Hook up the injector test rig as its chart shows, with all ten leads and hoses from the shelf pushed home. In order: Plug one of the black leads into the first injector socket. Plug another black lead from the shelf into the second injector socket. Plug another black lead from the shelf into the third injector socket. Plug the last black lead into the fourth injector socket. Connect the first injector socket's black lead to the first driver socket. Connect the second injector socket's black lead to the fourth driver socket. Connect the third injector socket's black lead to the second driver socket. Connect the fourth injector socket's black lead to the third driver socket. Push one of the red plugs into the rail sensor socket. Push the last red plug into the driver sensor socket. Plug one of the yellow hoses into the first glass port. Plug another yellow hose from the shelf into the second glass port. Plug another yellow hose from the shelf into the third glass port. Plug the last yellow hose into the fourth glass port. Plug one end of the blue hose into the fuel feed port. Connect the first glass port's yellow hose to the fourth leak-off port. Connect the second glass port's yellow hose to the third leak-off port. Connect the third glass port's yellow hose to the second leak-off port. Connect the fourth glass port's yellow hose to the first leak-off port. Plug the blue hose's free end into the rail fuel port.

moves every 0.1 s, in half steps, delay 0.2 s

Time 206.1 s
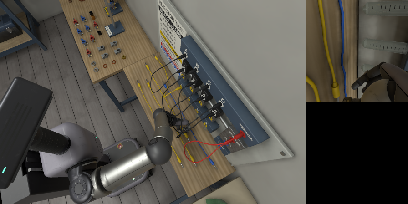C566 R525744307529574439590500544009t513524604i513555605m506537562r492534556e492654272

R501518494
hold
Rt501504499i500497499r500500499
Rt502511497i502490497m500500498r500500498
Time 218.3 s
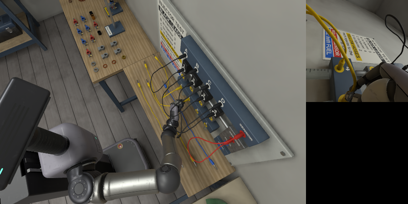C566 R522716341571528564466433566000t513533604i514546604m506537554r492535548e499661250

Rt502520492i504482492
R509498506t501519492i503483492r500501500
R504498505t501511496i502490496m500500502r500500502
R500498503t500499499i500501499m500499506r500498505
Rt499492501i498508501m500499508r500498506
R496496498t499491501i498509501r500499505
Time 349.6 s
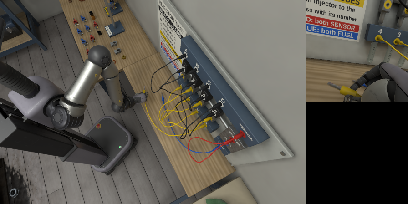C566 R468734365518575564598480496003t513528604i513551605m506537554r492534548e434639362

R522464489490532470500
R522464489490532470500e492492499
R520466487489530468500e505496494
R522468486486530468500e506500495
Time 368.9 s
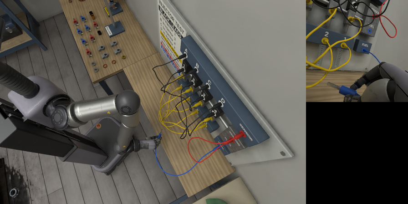C566 R490729295555571544583459463003t513528604i513550606m505538553r492536547e465646315

R575462430488540481500t501511497i501490497
R580462437487540482500t501513496i502488496m500500499
R586462445485540481500t501514495i502486495r500500499
R592462453484540482500t502515495i503485494
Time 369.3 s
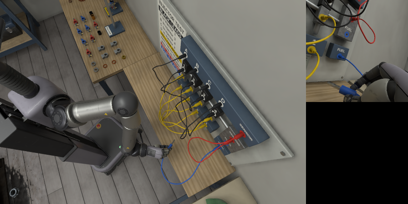C566 R503723282571566525567447448003t513528604i513550606m506538554r492536548e464642312

R602462465482540483500i503484494
R613462477481538485500
R619464495479536486500
R621466511479530486500
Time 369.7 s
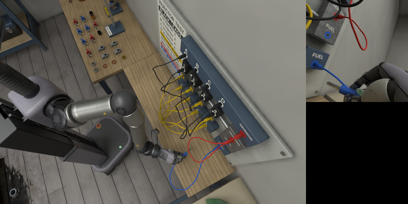C566 R520716273581559500547436440002t513529604i514550606m506538553r492536547e463640312

R612460528476522485500
R593452537472514483500t501516494
R559440531465508481500
R527432519461504479500t500511497i501488496
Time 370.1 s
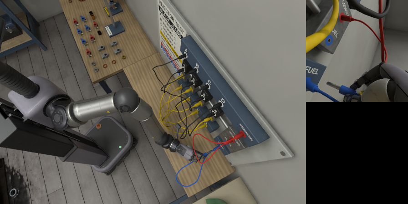C566 R541710273584550479531424443002t513529604i514550606m506538553r492536547e464643316

R504428509460502480500t500507498i500492498
R495430504463500481500m500500501r500500501
R494442502471500485500t500508498
R496458501479500489500t500510497i502489496
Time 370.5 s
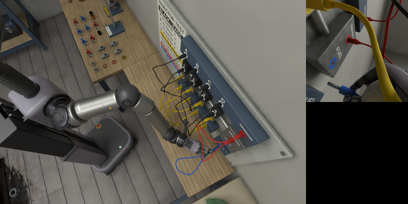C566 R547698276588534467520410460003t513528605i513550606m506538553r492536547e464647321

R496476501488500494500t500512497i502488496
R497488500t501514496i503486495
Rt501516495i503485495m500500499r500500499
Rt501517494i502484494
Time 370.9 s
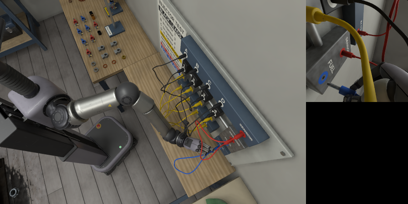C566 R546691276590524464514405472003t513528605i513549606m506538553r492536548e463647324

R498498501t501518494i502482493
hold
hold
hold
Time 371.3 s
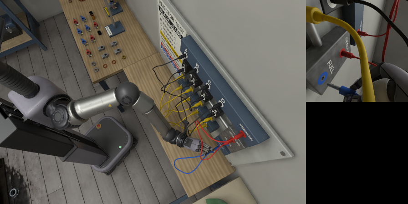C566 R546691276590524464514405472002t513529605i515549606m506538553r492536547e463647324

hold
hold
hold
hold
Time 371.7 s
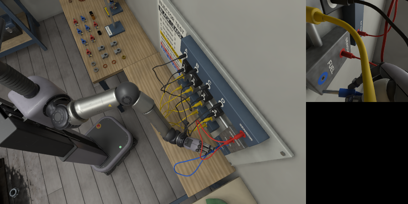C566 R546691276590524464514405472001t510529605i518548606m506538552r492536547e463647324

hold
hold
hold
hold
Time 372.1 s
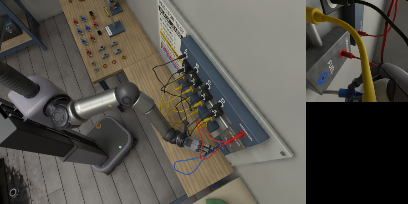C566 R546691276590524464514405472001t510529605i518548606m506538552r492536547e463647324

hold
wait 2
R497496500500500497500
R498494501502498493500
R500492500506498488500
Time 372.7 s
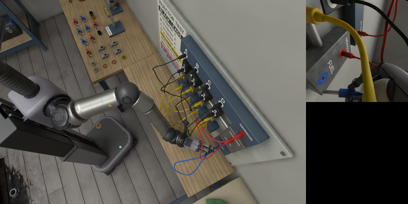C566 R546691276590524464514405472001t510529605i518548606m506538552r492536547e463647324

R503492500508496484500
R503490500510496480500
R503490500510494480500
R501490502509496483500t504515495i498485494
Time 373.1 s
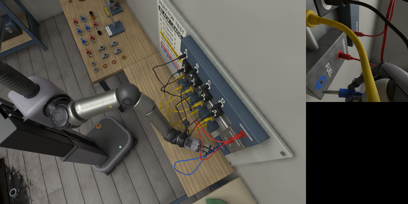C566 R547690276592519466508405469001t510529605i518548606m506538552r492536547e464648323

R501492502506496488500t504511497i498490496
Rt504509498i498491497
Rm500500501r500500501
hold
